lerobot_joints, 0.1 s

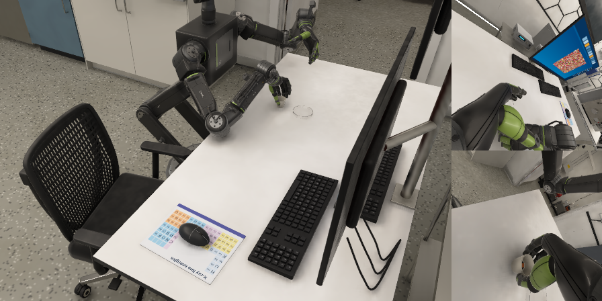R joints 52 30 -44 121 73 -84 -35, 399 -27 36, 32 5 -95, -18 98 -1, 37, tips 15 19 124, 21 71 126, 4 72 125, -12 68 122, -27 70 109. L joints 56 40 -25 118 85 -70 97, 444 53 248, -18 -96 -22, -93 9 37, 96, tips 15 12 123, 21 -106 124, 4 -106 125, -13 -107 122, -28 -104 102. Torso joints 291. Camera 925 -1484 994, -37 68 -63, 88 48 0
{"right_j1.pos": 51.5, "right_j2.pos": 29.6, "right_j3.pos": -44.4, "right_j4.pos": 120.8, "right_j5.pos": 73.1, "right_j6.pos": -84.4, "right_j7.pos": -34.6, "right_grip.pos": 39, "right_thumb_x.pos": 15.1, "right_thumb_y.pos": 19.3, "right_thumb_z.pos": 124.3, "right_index_x.pos": 21.2, "right_index_y.pos": 71.1, "right_index_z.pos": 125.5, "right_middle_x.pos": 3.8, "right_middle_y.pos": 72.0, "right_middle_z.pos": 125.4, "right_ring_x.pos": -12.3, "right_ring_y.pos": 67.7, "right_ring_z.pos": 121.7, "right_little_x.pos": -27.2, "right_little_y.pos": 69.8, "right_little_z.pos": 109.2, "left_j1.pos": 56.0, "left_j2.pos": 40.2, "left_j3.pos": -25.3, "left_j4.pos": 118.3, "left_j5.pos": 85.5, "left_j6.pos": -69.9, "left_j7.pos": 97.5, "left_grip.pos": 100, "left_thumb_x.pos": 15.0, "left_thumb_y.pos": 12.0, "left_thumb_z.pos": 123.1, "left_index_x.pos": 21.1, "left_index_y.pos": -105.6, "left_index_z.pos": 124.2, "left_middle_x.pos": 4.0, "left_middle_y.pos": -106.2, "left_middle_z.pos": 125.3, "left_ring_x.pos": -12.6, "left_ring_y.pos": -106.9, "left_ring_z.pos": 121.5, "left_little_x.pos": -28.2, "left_little_y.pos": -104.4, "left_little_z.pos": 102.2, "t1.pos": 291.3}

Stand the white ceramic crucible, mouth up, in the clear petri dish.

{"right_j1.pos": 51.4, "right_j2.pos": 29.6, "right_j3.pos": -44.4, "right_j4.pos": 120.9, "right_j5.pos": 73.1, "right_j6.pos": -84.4, "right_j7.pos": -34.5, "right_grip.pos": 22, "right_thumb_x.pos": 15.1, "right_thumb_y.pos": 26.2, "right_thumb_z.pos": 123.3, "right_index_x.pos": 21.1, "right_index_y.pos": 69.8, "right_index_z.pos": 124.6, "right_middle_x.pos": 3.8, "right_middle_y.pos": 69.7, "right_middle_z.pos": 124.1, "right_ring_x.pos": -12.3, "right_ring_y.pos": 67.8, "right_ring_z.pos": 122.0, "right_little_x.pos": -27.2, "right_little_y.pos": 68.7, "right_little_z.pos": 109.1, "left_j1.pos": 56.1, "left_j2.pos": 40.1, "left_j3.pos": -25.3, "left_j4.pos": 118.3, "left_j5.pos": 85.5, "left_j6.pos": -69.9, "left_j7.pos": 97.6, "left_grip.pos": 100, "left_thumb_x.pos": 15.0, "left_thumb_y.pos": 12.0, "left_thumb_z.pos": 123.1, "left_index_x.pos": 21.1, "left_index_y.pos": -105.6, "left_index_z.pos": 124.2, "left_middle_x.pos": 4.0, "left_middle_y.pos": -106.2, "left_middle_z.pos": 125.3, "left_ring_x.pos": -12.6, "left_ring_y.pos": -106.9, "left_ring_z.pos": 121.5, "left_little_x.pos": -28.2, "left_little_y.pos": -104.4, "left_little_z.pos": 102.2, "t1.pos": 291.1}
